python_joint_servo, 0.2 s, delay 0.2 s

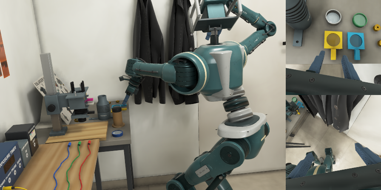R joints 45 118 25 127 -38 105 -134, 190 -300 422, 42 1 -91, 1 -100 -1, 110. L joints 92 -1 -112 57 -107 75 -82, 624 32 57, 41 27 -87, 55 -83 0, 45. Torso joints 262. Base. Camera -567 1197 562, 64 -72 -27, -76 -65 -7
right.servo_j([0.789, 2.063, 0.441, 2.221, -0.664, 1.827, -2.343])
right.gripper.move(0.110)
left.servo_j([1.607, -0.025, -1.954, 0.992, -1.860, 1.306, -1.430])
left.gripper.move(0.045)
torso.move(0.262)
base.move(0.000, 0.000, 0.000)

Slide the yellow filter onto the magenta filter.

right.servo_j([0.790, 2.062, 0.440, 2.221, -0.664, 1.827, -2.343])
left.servo_j([1.595, -0.045, -1.954, 0.956, -1.862, 1.293, -1.449])
